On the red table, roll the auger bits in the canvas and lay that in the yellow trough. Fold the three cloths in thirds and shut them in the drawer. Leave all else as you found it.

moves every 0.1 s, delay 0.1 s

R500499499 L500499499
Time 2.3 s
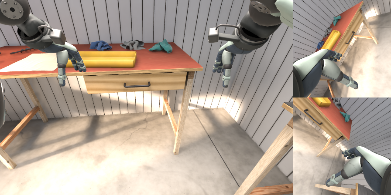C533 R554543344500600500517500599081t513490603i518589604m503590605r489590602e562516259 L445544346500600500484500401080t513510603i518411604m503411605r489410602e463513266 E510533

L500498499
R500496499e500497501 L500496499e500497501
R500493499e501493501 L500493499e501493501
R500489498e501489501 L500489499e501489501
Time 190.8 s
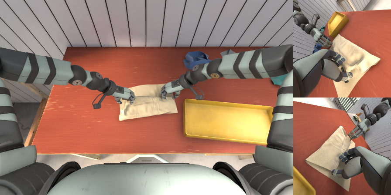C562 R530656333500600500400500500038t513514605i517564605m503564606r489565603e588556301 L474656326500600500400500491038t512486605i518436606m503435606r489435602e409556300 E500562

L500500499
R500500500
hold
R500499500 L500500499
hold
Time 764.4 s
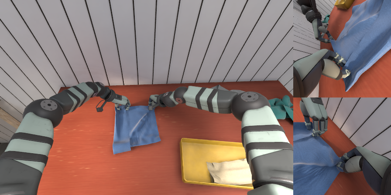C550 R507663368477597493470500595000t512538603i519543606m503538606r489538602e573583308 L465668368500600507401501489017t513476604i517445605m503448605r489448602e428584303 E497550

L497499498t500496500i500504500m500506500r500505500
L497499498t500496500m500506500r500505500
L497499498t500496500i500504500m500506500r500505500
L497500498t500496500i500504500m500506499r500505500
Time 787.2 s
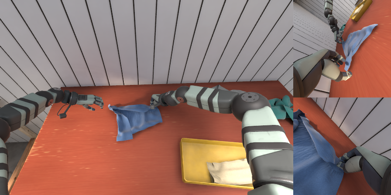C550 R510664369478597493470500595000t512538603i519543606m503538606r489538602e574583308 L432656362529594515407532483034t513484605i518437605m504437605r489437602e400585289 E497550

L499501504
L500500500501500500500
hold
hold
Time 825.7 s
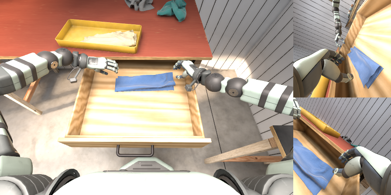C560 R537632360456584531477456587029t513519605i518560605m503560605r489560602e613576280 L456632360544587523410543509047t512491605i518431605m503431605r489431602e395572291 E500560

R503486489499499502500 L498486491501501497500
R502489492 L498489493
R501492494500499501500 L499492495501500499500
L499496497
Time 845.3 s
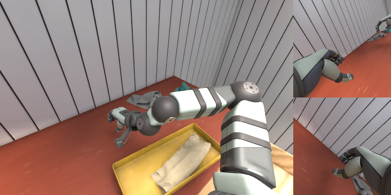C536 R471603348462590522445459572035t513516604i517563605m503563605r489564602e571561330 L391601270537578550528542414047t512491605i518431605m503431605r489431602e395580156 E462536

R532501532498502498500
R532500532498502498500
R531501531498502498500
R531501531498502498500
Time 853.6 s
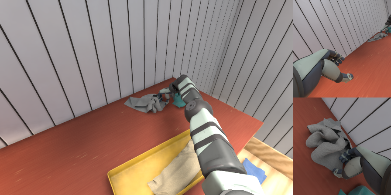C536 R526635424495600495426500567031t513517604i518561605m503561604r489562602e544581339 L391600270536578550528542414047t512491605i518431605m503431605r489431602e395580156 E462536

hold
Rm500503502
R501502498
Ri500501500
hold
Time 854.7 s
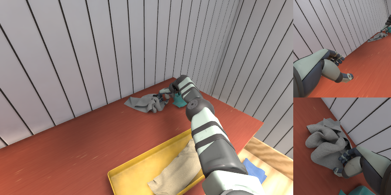C536 R525635424495600496426499567024t513520604i517557605m504557604r489557602e545580339 L391601270537578550528542414047t512491605i518431605m503431605r489431602e395580156 E462536

Rt500504500i500495500m500496501r500495500
Rt500505499i500493499m500496500r500495500
Rt500506499i500493499m500495500
Rt500505500i500494500m500496500r500495500
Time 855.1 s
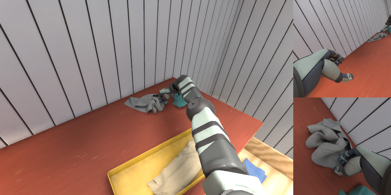C536 R526635423495600496426499567014t513525604i518551605m504551605r489550602e545580339 L391600270537578550528542414047t512491605i518431605m503431605r489431602e395580156 E462536

Ri500495500m500496501r500495500
Rt500504500i500494500m500496501r500495500
Rt500506500i500493499m500496500r500495500
Rt500506500i500493499m500495500r500495500
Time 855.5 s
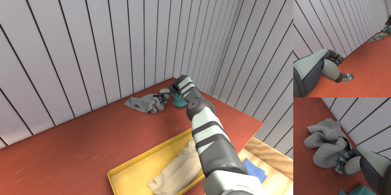C536 R526635423495600496426499567007t513527605i518546606m504547605r489545602e545580339 L391600270537578550528542414047t512491605i518431605m503431605r489431602e395580157 E462536

Rt500507499i500494498m500495500r500495500
Rt500502499i500494498r500495500
Rt500515495i499493497m500498498
Rt502529487i498486494m500495496
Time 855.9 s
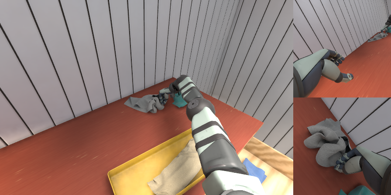C536 R526635423495600495426499567002t514528605i518541605m504543605r489539602e545580339 L391601270537578550528542414047t512491605i518431605m503431605r489431602e395580156 E462536

Rt505541476i497479488m500491494
Rt505541475i497477487
R501503499
Rt506540474m502492496
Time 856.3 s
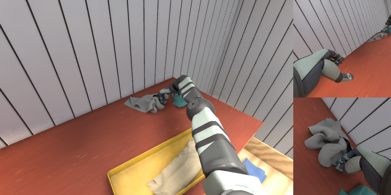C536 R526635423495600495426499567000t512537603i518538604m502541603r489538602e545580339 L391600270536578550528542414047t512491605i518431605m503431605r489431602e395580156 E462536

Rt507532478i497480488m503490496
R502503498
hold
hold
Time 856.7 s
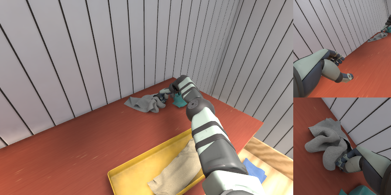C536 R526635423495600495426499567000t511540602i518537604m501542603r489538602e545580339 L391600270537578550528542414047t512491605i518431605m503431605r489431602e395580156 E462536

hold
hold
hold
R502504498
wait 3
R502503498
hold
hold
Rt507531479
hold
hold
R502499498m503489495
R502498497t507531478i497480487
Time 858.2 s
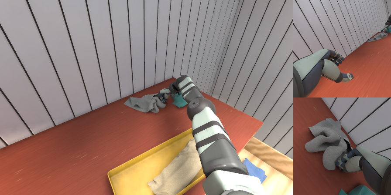C536 R526635423495600495426499567000t511541602i518537604m501542604r489538602e545579339 L391600270537578550528542414047t512491605i518431605m503431605r489431602e395580156 E462536

R502497496500501500500
R502496495m502488494
R502494495500501501500
R501493496
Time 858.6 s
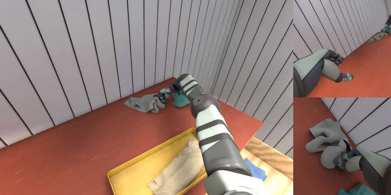C536 R526634422495600495427499568000t512542602i518538604m503543605r489538602e549575338 L391600270536578550528542414047t512491605i518431605m503431605r489431602e395580156 E462536

R501493497501501501500
R500493497m500487492
R501493496
R501492496
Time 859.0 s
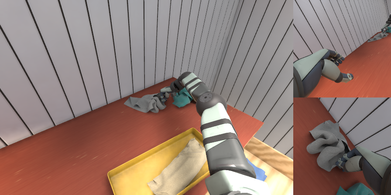C536 R526631421493600496427498569000t512542602i518538604m504543606r489538602e552572337 L391600270536578550528542414047t512491605i518431605m503431605r489431602e395580156 E462536

R501492496501501500500t507530479
R501493497
R501495497
hold
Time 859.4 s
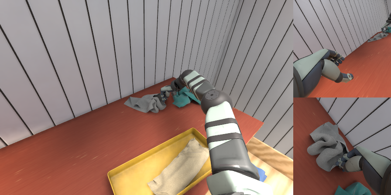C536 R527629420493600497428497569000t511543602i518537604m503544606r489538602e555570337 L391600270536578550528542414047t512491605i518431605m503431605r489431602e395580156 E462536

hold
R500499499500500501500
hold
hold
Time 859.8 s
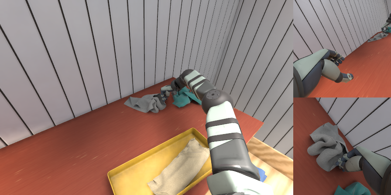C536 R527628420493600497428497569000t511543602i518537604m503544606r489538602e555570337 L391600270536578550528542414047t512491605i518431605m503431605r489431602e395580156 E462536

R501495497500501500500
R500489495501502501500
R500483493501503501500
R500479492501504502500
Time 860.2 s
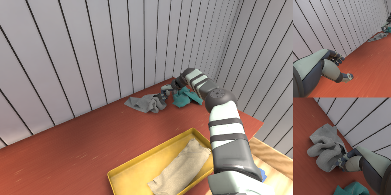C536 R526625419492600498430496571000t511543602i518537604m503544606r489538602e559567335 L391600270536578550528542414047t512491605i518431605m503431605r489431602e395580156 E462536

R499478491501504502500
R497478490502503502500
R496479489502503502500
R496480489501503502500
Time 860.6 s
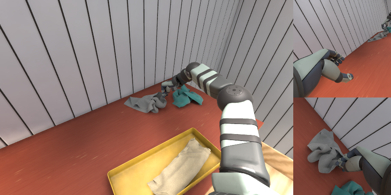C536 R525616415489599501433492574000t511543602i518537604m503544606r489538602e566563332 L391600270536578550528542414047t512491605i518431605m503431605r489431602e395580156 E462536

R494481488501502502500
R492482486501502502500
R491484485501502503500
R491485485501502503500
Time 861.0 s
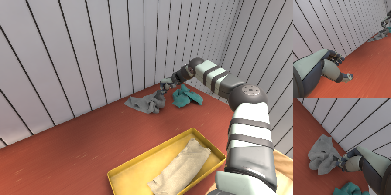C536 R522609410485599502436489576000t511543602i518537604m503544606r489538602e572561329 L391600270537578550528542414047t512491605i518431605m503431605r489431602e395580156 E462536

R490486485501501503500
R490486485501501502500
R490486485500501502500
R489486485500501502500
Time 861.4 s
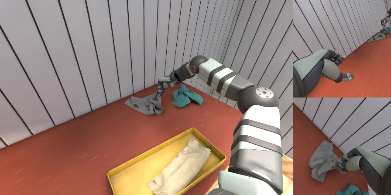C536 R517604404482598504438486577000t511543602i518537604m503544606r489538602e576560326 L391600270536578550528542414047t512491605i518431605m503431605r489431602e395580156 E462536

R490487486501501503500
R492489487
R494491489501501502500e503505500
R495493492e502504500
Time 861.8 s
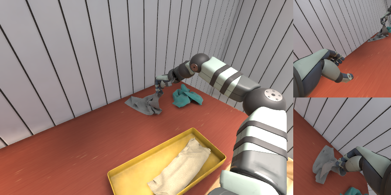C536 R513599400479598505439483578000t511543602i518537604m503544606r489538602e579561325 L391600270536578550528542414047t512491605i518431605m503431605r489431602e395580156 E462536

hold
hold
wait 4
R500499500
hold
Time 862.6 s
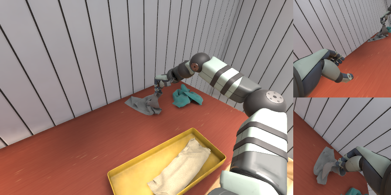C536 R513599399479598505440483578000t511543602i518537604m503544606r489538602e579562325 L391601270536578550528542414047t512491605i518431605m503431605r489431602e395580156 E462536

hold
hold
R501498499 L501498499
R501493499e499493500 L501493499e499494501
R500486499e499486500 L500486499e499487501
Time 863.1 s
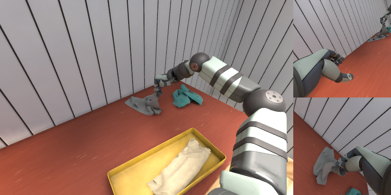C536 R513599399479598505440483578000t511543602i518537604m503544606r489538602e579561325 L391600270536578550528542414047t512491605i518431605m503431605r489431602e395580156 E462536

R500480498e499480501 L500480499e499481501
R500475498e498477501 L500475499e499478501
R501472499e498475501 L501473499e499476501
R501473499e498475501 L501475499e499476501
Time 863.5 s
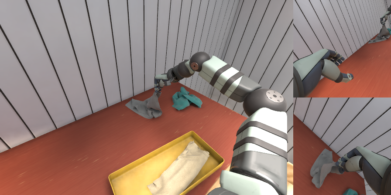C536 R513597399479598505440483578000t511543602i518537604m503544606r489538602e579560325 L391599270536578550528542414047t512491605i518431605m503431605r489431602e395579156 E462536

R500475499e498476501 L501475499e499476501
R500477499e499477501 L500477499e499477501
R500477499e499477501 L500478499e500477501
R501476499e499476500 L500476499e500476501
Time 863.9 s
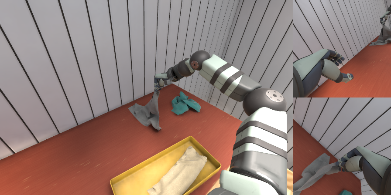C536 R513597399479598505440483578000t511543602i518537604m503544606r489538602e579560325 L391599270537578550528542414047t512491605i518431605m503431605r489431602e395579156 E462536

R501477499e499477500 L501477499e500477500
R501479499e499479500 L501479499e500478501
R500479499e499479501 L500479499e499479501
R500478499e499479501 L500479499e499479501
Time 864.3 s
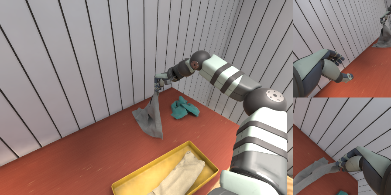C536 R513597399479598505440483578000t511543602i518537604m503544606r489538602e579560325 L391599270536578550528542414047t512491605i518431605m503431605r489431602e395579156 E462536

R500477499e499478501 L500478499e500478501
R501480498e500479500 L501481498e500478500
R501486498e501482500 L501486498e500480500
R501493499 L501493499
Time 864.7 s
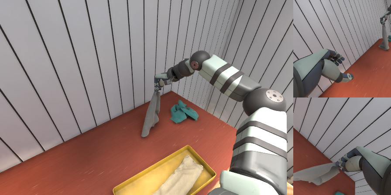C536 R513598399479598505440483578000t511543602i518537604m503544606r489538602e579560324 L391600270536578550528542414047t512491605i518431605m503431605r489431602e395579156 E462536

hold
hold
L500498499
hold
